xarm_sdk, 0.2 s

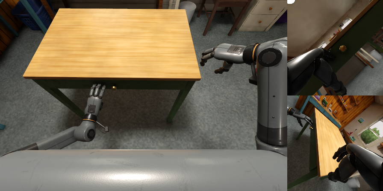R 478 -277 235, 24 3 -97, 61 77 17, 46, tips 16 16 124, 26 78 125, 6 78 125, -13 41 67. L 467 234 2, 82 -1 -57, -56 17 -81, 96, tips 17 9 123, 29 -103 124, 6 -104 124, -18 -104 121. Base. Head 0 62. Camera 114 0 663, 47 0 -88, 0 -100 0
right.set_servo_cartesian([478.0, -276.5, 234.5, 169.9, 10.0, 140.0])
right.set_gripper_position(405)
right.move_thumb(16.4, 15.6, 123.6)
right.move_index(26.3, 77.5, 124.6)
right.move_middle(5.6, 78.1, 124.9)
right.move_ring(-13.1, 40.5, 67.0)
left.set_servo_cartesian([467.2, 233.7, 1.6, -124.9, 7.9, -96.1])
left.set_gripper_position(850)
left.move_thumb(16.8, 9.4, 122.9)
left.move_index(28.8, -103.0, 124.3)
left.move_middle(5.6, -104.2, 124.4)
left.move_ring(-17.7, -103.6, 120.7)
base.move(0.0, 0.0, 0.0)
head.move(-0.1, 61.9)

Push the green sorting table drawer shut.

right.set_servo_cartesian([478.2, -276.5, 234.4, 170.0, 10.0, 140.1])
right.set_gripper_position(408)
right.move_thumb(16.6, 16.0, 123.4)
right.move_index(25.9, 77.5, 124.6)
right.move_middle(5.6, 78.2, 124.9)
right.move_ring(-13.2, 40.6, 67.0)
left.set_servo_cartesian([470.8, 233.8, 1.5, -125.1, 7.9, -96.1])
left.set_gripper_position(847)
left.move_thumb(16.9, 9.7, 123.3)
left.move_index(29.0, -103.0, 124.3)
left.move_middle(5.6, -106.4, 124.4)
left.move_ring(-17.7, -103.6, 120.6)
